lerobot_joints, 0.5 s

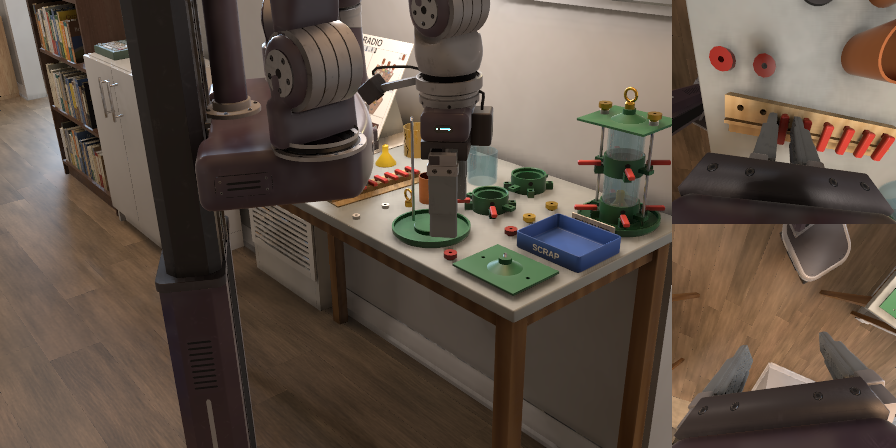R joints 58 -5 20 130 1 34 -38, 190 -394 332, 0 0 -100, 34 94 0, 94. L joints 66 30 77 64 0 9 -128, 182 460 31, 0 0 -100, 89 46 0, 21. Torso joints 814. Base. Camera 0 -1175 686, 7 91 -42, 99 -10 -6
{"right_j1.pos": 58.1, "right_j2.pos": -4.6, "right_j3.pos": 20.0, "right_j4.pos": 130.5, "right_j5.pos": 0.6, "right_j6.pos": 34.2, "right_j7.pos": -38.4, "right_grip.pos": 100, "left_j1.pos": 65.7, "left_j2.pos": 29.7, "left_j3.pos": 77.1, "left_j4.pos": 64.3, "left_j5.pos": -0.1, "left_j6.pos": 8.9, "left_j7.pos": -128.1, "left_grip.pos": 22, "t1.pos": 814.4, "forward.pos": 0.0, "left.pos": 0.0, "turn_left.pos": 0.0}

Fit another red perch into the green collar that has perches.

{"right_j1.pos": 58.1, "right_j2.pos": -4.7, "right_j3.pos": 20.0, "right_j4.pos": 130.5, "right_j5.pos": 0.6, "right_j6.pos": 34.2, "right_j7.pos": -38.4, "right_grip.pos": 100, "left_j1.pos": 65.7, "left_j2.pos": 29.9, "left_j3.pos": 77.1, "left_j4.pos": 64.2, "left_j5.pos": -0.1, "left_j6.pos": 8.8, "left_j7.pos": -128.1, "left_grip.pos": 0, "t1.pos": 814.3, "forward.pos": 0.0, "left.pos": -0.2, "turn_left.pos": 0.0}
